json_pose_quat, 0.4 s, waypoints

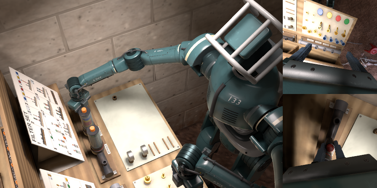R 542 -502 101, 0 0 -100, -90 -44 0, 27. L 406 199 413, 0 0 -100, 0 100 0, 110. Base. Camera 721 586 1530, -27 -57 -78, -88 48 -5
{"right": {"position": [0.542, -0.502, 0.101], "rotation": [0.001, -0.849, 0.528, 0.002], "gripper": 0.027}, "left": {"position": [0.406, 0.199, 0.413], "rotation": [0.000, 0.000, -1.000, 0.000], "gripper": 0.110}, "base": [0.000, 0.000, 0.000]}

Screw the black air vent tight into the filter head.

{"right": {"position": [0.541, -0.503, 0.101], "rotation": [-0.002, -0.537, 0.843, 0.002], "gripper": 0.023}}
